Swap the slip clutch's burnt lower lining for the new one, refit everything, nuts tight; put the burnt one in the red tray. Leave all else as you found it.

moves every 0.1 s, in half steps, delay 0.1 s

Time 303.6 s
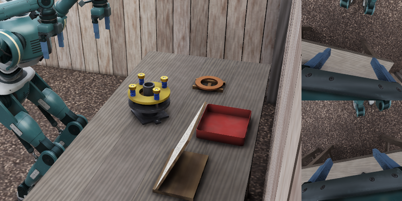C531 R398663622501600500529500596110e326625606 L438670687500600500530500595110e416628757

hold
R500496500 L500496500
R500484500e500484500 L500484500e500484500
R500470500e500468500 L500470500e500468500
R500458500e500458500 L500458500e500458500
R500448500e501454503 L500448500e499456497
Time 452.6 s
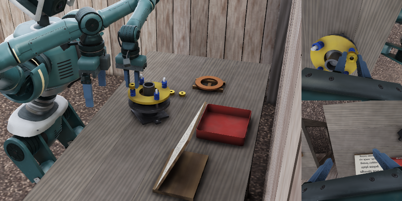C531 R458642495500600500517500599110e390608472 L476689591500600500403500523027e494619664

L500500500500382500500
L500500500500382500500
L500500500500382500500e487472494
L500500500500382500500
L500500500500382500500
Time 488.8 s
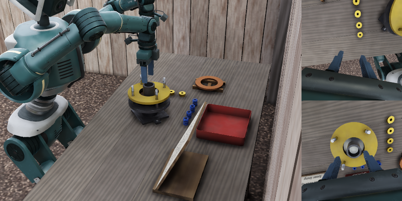C531 R492683600499600499532501595062e451606541 L491676663501600500434500425046e450650719

hold
hold
R502518501503500499500
R502538501
R501550498
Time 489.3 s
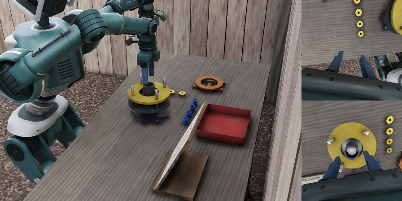C531 R493686600500600501532499595062e452607541 L491676663500600500434500425046e450650719

R500552500
R500544500e517528497
R500532500e514524493
R500516500501500498500e508512496
hold
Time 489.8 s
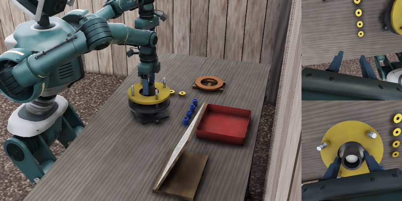C531 R493697600500600501532499595062e456613541 L491676663500600500434500425046e450650719

R500500500
hold
R500500500500500500460
R500500500500500500460
R500500500500500500460
R500500500500500500460
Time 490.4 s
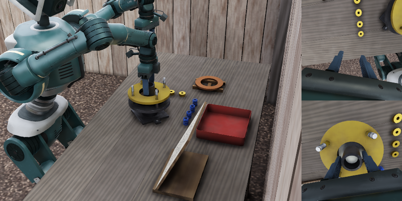C531 R493697600501600501532499595051e456614540 L491676663500600500434500425046e450650719

R500500500500500500490
R500500500500500500490
R500500500500500500490
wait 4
R500488500
R500476500499500502500
R500462500
R500450500
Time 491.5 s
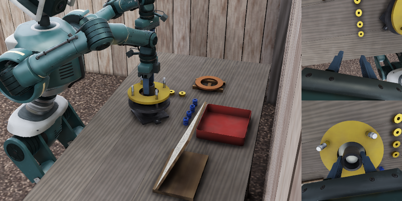C531 R493697600499600500532500595046e456614541 L492676663500600500434500425046e450650719

R500444500
R500426500
R500410500
R499404494
R488424468e475462469
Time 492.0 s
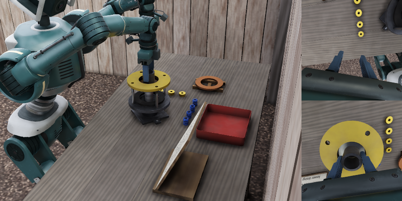C531 R493681600500600500532500595046e453609539 L492676663500600500434500425046e450650719

R477444437e469460441
R469466413e468466421
R468478407e467474416
R468486407e463480418
R467488409e457486419
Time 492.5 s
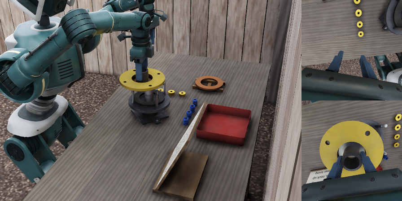C531 R486673581500600500532500595046e445600523 L492676663500600500434500425046e450650719

R465486408e455490420
R466486406e451494422
R468486407e447498424
R468486410e445502428
R468486414e443506434
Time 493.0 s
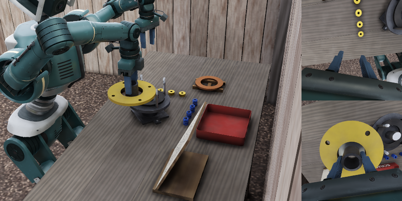C531 R478673556500600500532500595046e433599501 L492676663500600500434500425046e450650719

R469488420e445508442
R477488437e455508456
R484486456e467506471
R492484480e483504486
Re494498498
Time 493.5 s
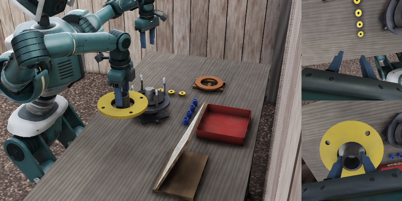C531 R472673538500600500532500595046e420602486 L492676663500600500434500425046e450650719

hold
hold
hold
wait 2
R496486502
hold
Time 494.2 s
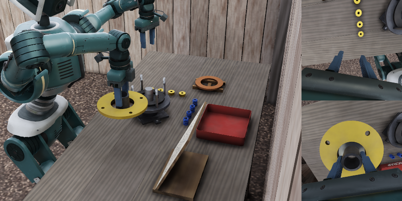C531 R472673538500600500532500595046e420602486 L492676663500600500434500425046e450650719

hold
hold
L495502478500514500500
L490504450500528500488
L485506425500540500500
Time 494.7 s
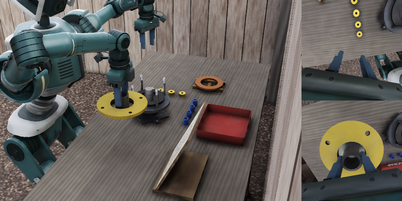C531 R471673538500600500532500595046e420602486 L491677658500600500426500432042e453648718

R500486500 L480506410500548500500
L481508401500554500500
L480508400500554500500
L480508400497554501500e570442438
L480508400497554501500
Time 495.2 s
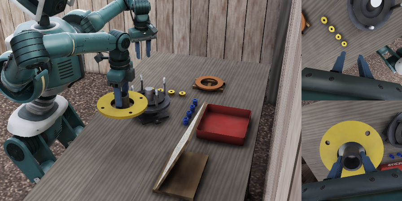C531 R472673538500600500532500595046e420602486 L486679635500600501405500469034e468637709

L481508401498552499500
L481510401500552500500
L483518402499554502500
L483532410497552501500
L488560442497538501500e538508439
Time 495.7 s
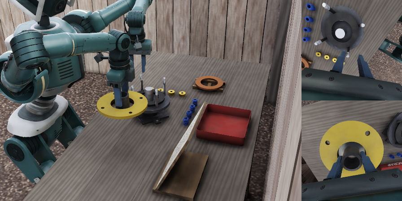C531 R472673538500600500532500595046e420602486 L481683608499600501402499518034e486625686

L495584478498524499500e524526470
L499588497498512499500
L499576502
L499554502
L499536502
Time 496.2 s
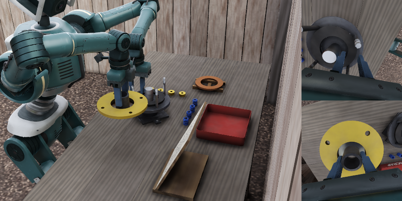C531 R472673538500600500532500595046e420602486 L480704603500600500406499534034e494633676

L499518502
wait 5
L499498502
hold
hold
L497498501
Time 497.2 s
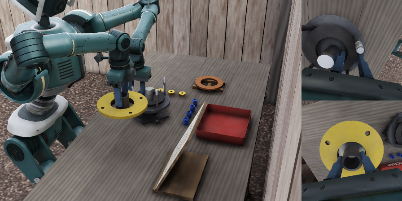C531 R472673538500600500532500595046e420602486 L480706603500600500406500533034e494634676

hold
L499498502500500500481
L499500502
hold
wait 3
L497486501
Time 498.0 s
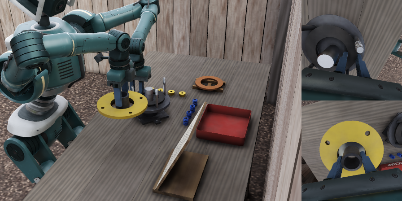C531 R472673538500600500532500595046e420602486 L480706603500600500406500533024e494634676

L497468501
L500446500
L500428500e486462510
L499416502e483456508
L504414498
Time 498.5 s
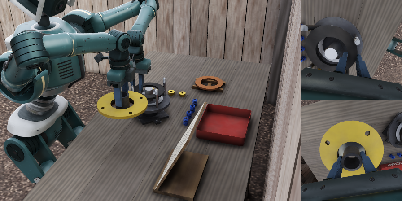C531 R472673538500600500532500595046e420602486 L480696603499600500406499533024e492629677

L535432487
L569456476500502500500
L589478467500504500500
L594492463498504499500e516502461
L595498465499504497500e517502456
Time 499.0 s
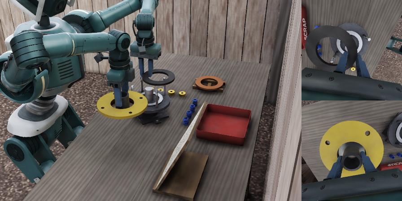C531 R472673538500600500532500595046e420602486 L493681599499600500406499535024e492625674

L598500464499504497500e516504453
L598502464499504497500
L598500464
L596498463499504497500
L596498463499504497500
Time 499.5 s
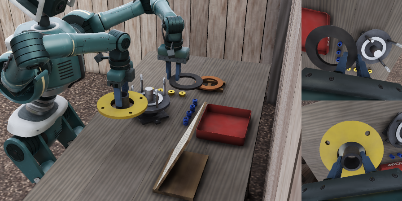C531 R472673538500600500532500595046e420602486 L519681588499600500407499538024e497626660

L598500464499504497500
L597502466499504497500
L589514467
L580526469499502497500
L564550475499504497500
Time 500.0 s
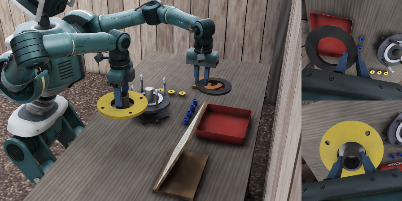C531 R472673538500600500532500595046e420602486 L544682579498600500409498541024e499631639

L544576484501504496500
L524596492501504496500
L510600499499504497500
L502588501
L499566502
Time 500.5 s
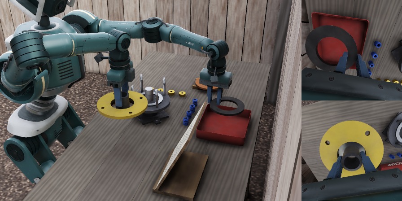C531 R472673538500600500532500595046e420602486 L555705575499600500410499544024e499647625

L497538501
L497514501
hold
hold
L500520500
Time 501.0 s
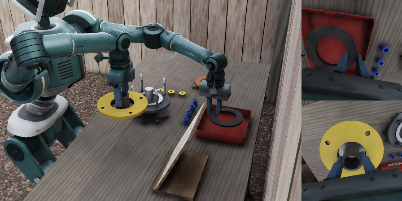C531 R472673538500600500532500595046e420602486 L554713574500600500410500544024e499649625

L500542500
L500550500
L502540501
L499530502
L499518502
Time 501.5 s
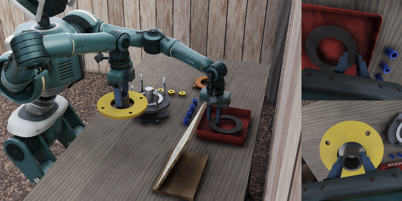C531 R472673538500600500532500595046e420602486 L555722574499600500410500544024e498655623

L500508500
hold
hold
hold
L499498502500502500510
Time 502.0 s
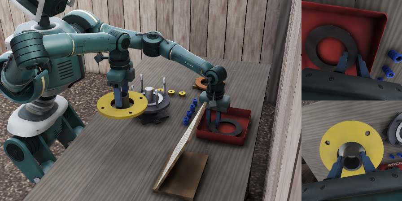C531 R472673538500600500532500595046e420602486 L555725574500600500410500544024e498657622

L499498502500502500509
hold
hold
L499494502
L499472502
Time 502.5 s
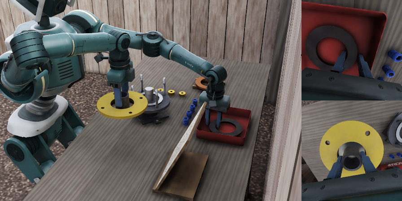C531 R472673538500600500532500595046e420602486 L555725574499600500411500545033e498657622

L499444502
L497416501
L497400501500500500503
L499394502
L498396503
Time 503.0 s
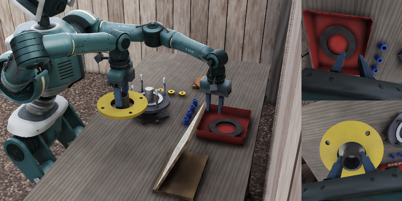C531 R472673538500600500532500595046e420602486 L555706574500600500411500545036e499648625

L496396517
L496404536e500442536
L495430566
L494458589
L492482603
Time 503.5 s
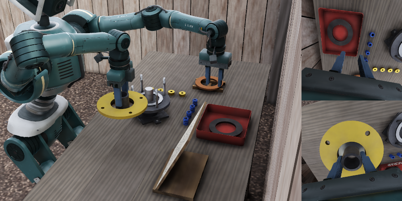C531 R472673538500600500532500595046e420602486 L554683584500600500411500545036e499633633

L490492606
L490498606
L492500607
L492500607
L492498607
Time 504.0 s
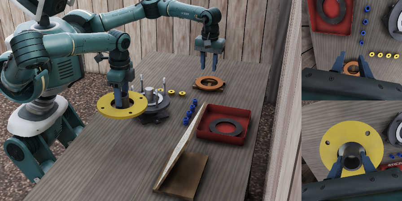C531 R472673538500600500532500595046e420602486 L553682613500600500411500545036e498631662

L492498607
L492498607
L492500607e465500568
L491502604e463504564
L492512600e468514556
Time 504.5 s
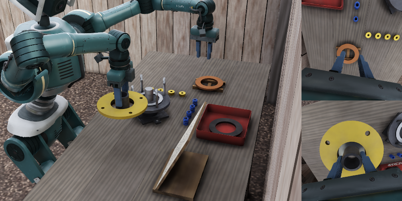C531 R472673538500600500532500595046e420602486 L551682641500600500411500545036e490633683

L492530595e468524553
L495560573e476526540
L496584546
L498598521
L498598506
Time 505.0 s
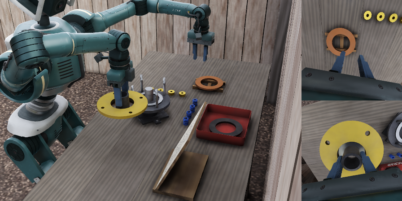C531 R472673538500600500532500595046e420602486 L550696660500600500411500545036e483639695

L499584502
L499560502
L499530502
L497510501
hold
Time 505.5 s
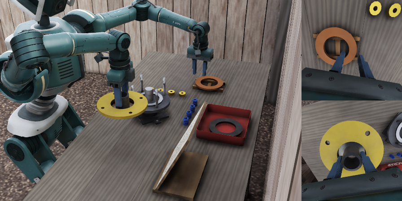C531 R472673538500600500532500595046e420602486 L550713660500600500411500545036e484645695

hold
L498520506
L498540511
L497544508
L498532503
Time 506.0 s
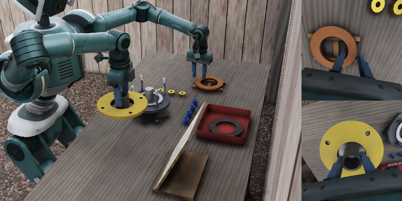C531 R472673538500600500532500595046e420602486 L550719662500600500411500545036e484647695

L498516499
hold
L499500502
L499500502500500500479
hold
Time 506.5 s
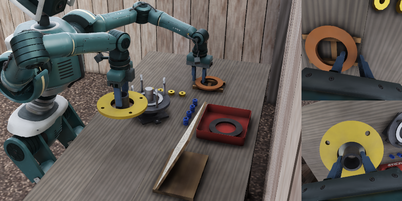C531 R472673538500600500532500595046e420602486 L550722662500600500411500545031e484648695

hold
hold
hold
hold
L499472502
L499444502
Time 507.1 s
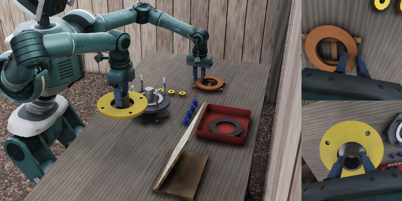C531 R472673538500600500532500595046e420602486 L550722662500600500411499545024e484648695

L500416500498498499500e494468506
L497398501498496499500
L497390501
L493390496500496500500
L479400484
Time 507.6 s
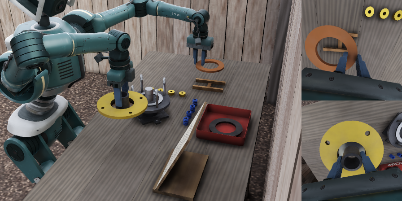C531 R472673538500600500532500595046e420602486 L549697662500600500410500543024e482641697

L462414467500498500500
L441442451500496500500
L425470439500496500500
L417488433500496500500e488494511
L416496431e490490508
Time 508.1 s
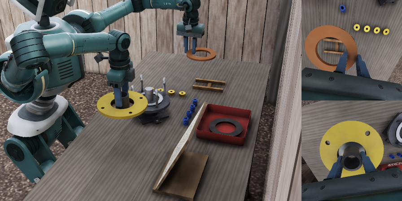C531 R472673538500600500532500595046e420602486 L536681650500600501408500540024e479636699

L415500429499496502500
L415500429
L415500429498498499500
L416500431498496499500
L415500429e517480475
